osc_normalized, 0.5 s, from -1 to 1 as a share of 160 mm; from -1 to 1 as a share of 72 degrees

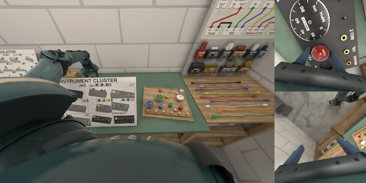R 314 -475 445, 0 0 -100, 0 100 0, 110. L 434 665 65, 0 -1 -100, -99 17 0, 63. Base. Head 31 47. Camera 98 41 575, 58 35 -73, 52 -86 0

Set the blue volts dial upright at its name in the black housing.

[0.000, 0.000, 0.000, 0.000, 0.000, 0.000, -1.00, 0.002, -0.002, 0.144, 0.000, 0.000, 0.000, -0.14, 0.000, 0.000, 0.000, 0.000, 0.000]
